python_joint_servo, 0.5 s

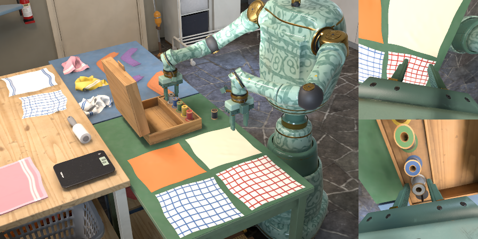R joints 37 42 -30 86 90 -119 -31, 484 -368 881, 2 0 -100, 100 0 2, 44. L joints 79 37 -87 110 111 -108 18, 418 142 969, -1 0 -100, -100 -1 1, 51. Torso joints 381. Base. Camera 1296 1447 1966, -36 -77 -52, -89 45 -5
right.servo_j([0.645, 0.740, -0.525, 1.508, 1.570, -2.075, -0.533])
right.gripper.move(0.044)
left.servo_j([1.385, 0.654, -1.511, 1.927, 1.940, -1.882, 0.309])
left.gripper.move(0.051)
torso.move(0.381)
base.move(0.000, 0.000, 0.000)

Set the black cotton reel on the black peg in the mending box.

right.servo_j([0.701, 0.786, -0.544, 1.569, 1.692, -2.171, -0.433])
